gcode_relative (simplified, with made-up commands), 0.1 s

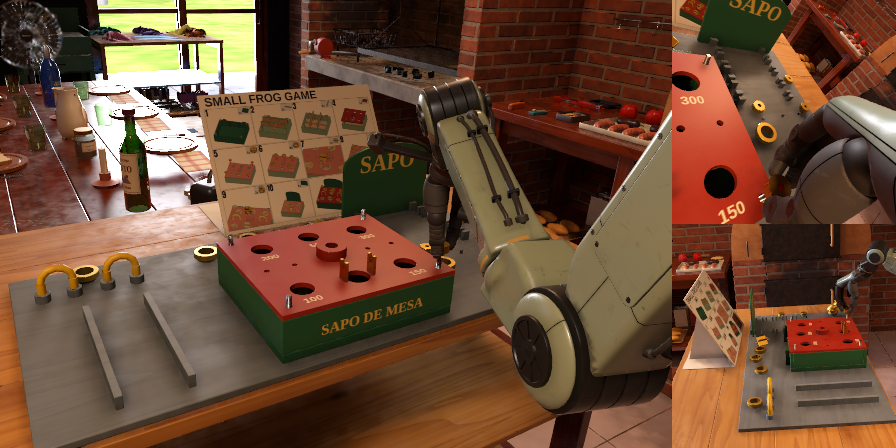R 678 -99 136, 0 0 -100, 77 -63 0, 19, tips 20 36 148, 31 74 150, 8 74 150, -13 52 68. Base. Camera -85 308 522, 88 -27 -39, -28 -96 3

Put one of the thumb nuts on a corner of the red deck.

G91 G1 X-0.4 Y0.5 Z-1.2 A0.0 B0.0 C0.0 S4.1
